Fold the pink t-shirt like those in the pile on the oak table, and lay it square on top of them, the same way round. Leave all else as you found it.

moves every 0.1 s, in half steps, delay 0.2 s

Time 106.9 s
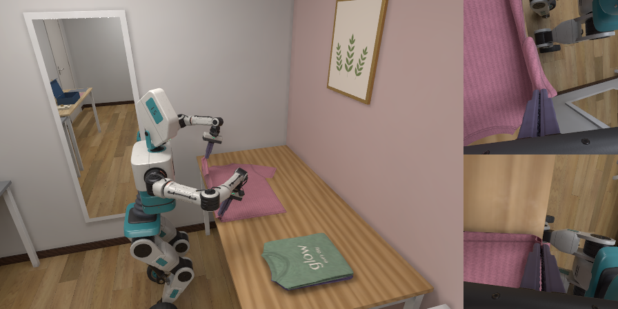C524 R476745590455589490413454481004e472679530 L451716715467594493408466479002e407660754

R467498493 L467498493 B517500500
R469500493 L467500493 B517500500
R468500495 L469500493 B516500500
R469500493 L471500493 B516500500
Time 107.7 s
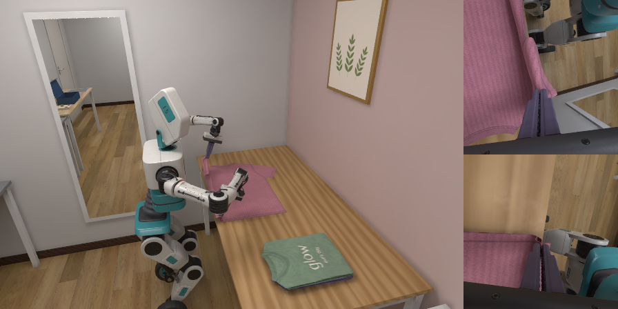C524 R476745589455589490413454481004e481680526 L452716715467594493408466479002e412662761

R475500494 L475500494 B513500500
R476500496 L476498496 B512500500
R478500497 L478498497 B511500500
R481500495 L481500495 B510500500
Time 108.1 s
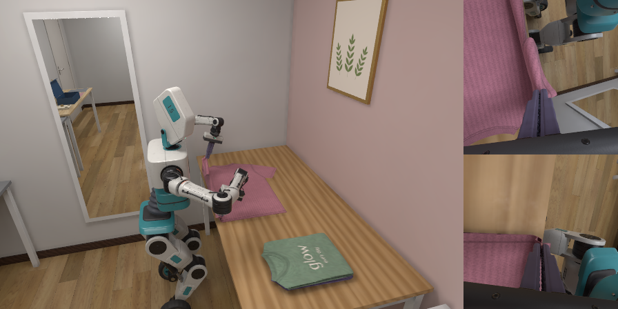C524 R477745589455589490413454481004e485680524 L452716715467594493408466480002e414663763

R483500495 L483500495 B509500500
R484498497 L484500497 B508500500
R486498498 L486500498 B507500500
R490500498 L488500498 B506500500
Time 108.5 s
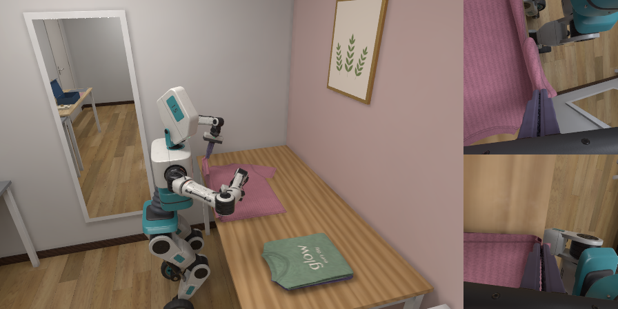C524 R476745589455589490414454481004e487680524 L452716715467594493408466480002e415664765

R492500499 L492500499 B505500500
R494500497 L494500499
R496500499 L496500499 B502500500
R496500499
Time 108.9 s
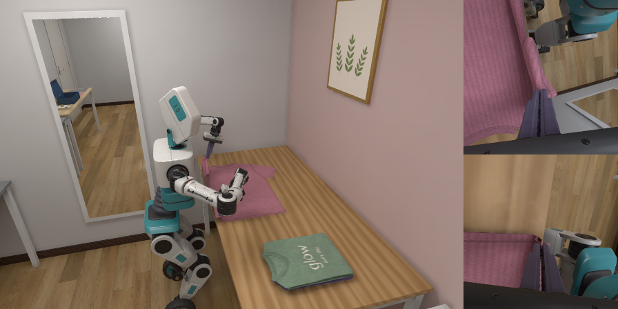C524 R477745590455589490414454481004e489680523 L453716715467594493408466480002e416664765

L500500500
hold
hold
hold
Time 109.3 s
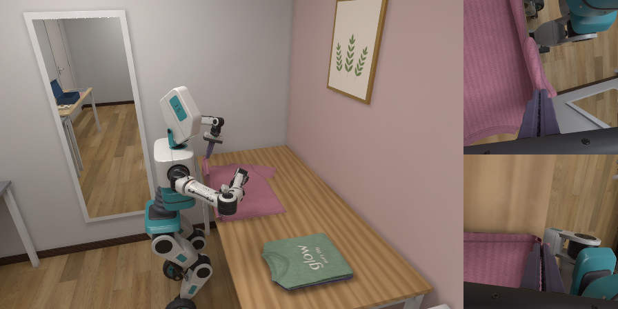C524 R477745589455589490414454481004e489680523 L452716715467594493408466480002e416664766

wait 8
R502500500500500502500 L512500504500500502500
R506502503499500506500 L525502506499500504500
R508502503499500508500 L533504507499500506500
R508502503497500508500 L535504508499500506500
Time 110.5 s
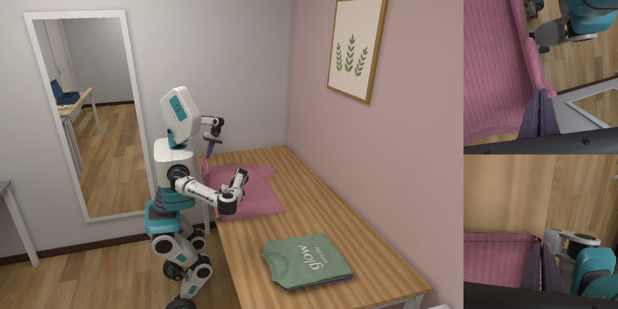C524 R477745590454588490414453481004e489680524 L454716715466594492409465480002e419664765

R508502501497500508500 L537506510499500506500
R508502501498498510500 L541510511499500506500
R508502503498500510500 L543512511499500508500
R510504504496500512500 L545514511499500508500
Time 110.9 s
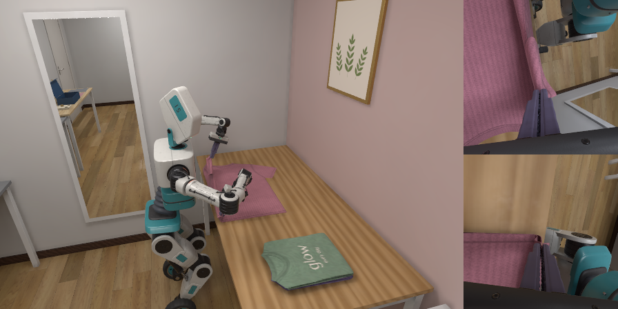C524 R479745590448585489417447482004e491682527 L462717717461592491410460480002e426663763

R510504502496500512500 L549520512499500508500e543500483
R512504502498500512500 L551526510499500508500e546490477
R512504502498500512500 L549530510499500508500e545486475
R510504502498500514500e513496520 L547532510499500508500
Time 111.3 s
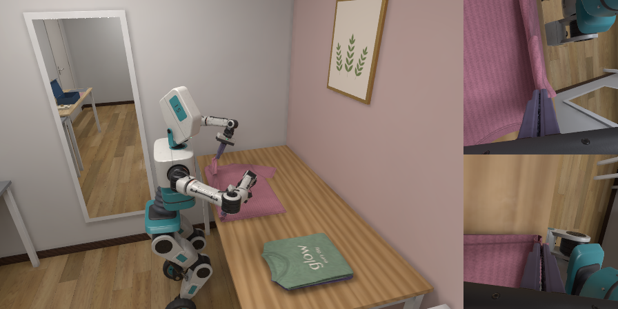C524 R481746591441580487422440483004e494683530 L472721720455589490413454481002e437663759

R508504503496500512500e513494520 L543534509499500508500
R508504503496500512500e514496525 L539536508499500508500
R508504501498500512500e513496522 L533538507499500506500
R508504501498500512500e511496520 L529542507499500506500
